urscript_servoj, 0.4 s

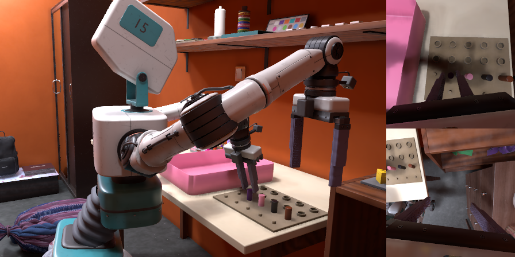R joints 155 64 -129 82 -68 115 -167, 389 -470 246, 0 0 -100, 0 -100 0, 128. L joints 105 -2 -95 88 87 -93 113, 459 -50 56, 31 14 -94, 42 -91 0, 34. Torso joints 217. Base. Camera -87 -1075 463, 30 94 -17, 95 -30 2
servoj([2.7125, 1.1204, -2.2578, 1.4303, -1.1857, 2.0054, -2.9098]) # right
rq_move(0) # right
servoj([1.8312, -0.0295, -1.6616, 1.5325, 1.5140, -1.6202, 1.9784]) # left
rq_move(186) # left
set_torso([0.217])
set_base([0.000, 0.000, 0.0000])

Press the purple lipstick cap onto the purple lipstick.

servoj([1.7949, -0.0317, -1.6889, 1.5443, 1.4794, -1.5943, 1.9979]) # left
set_base([0.000, 0.000, -0.0004])
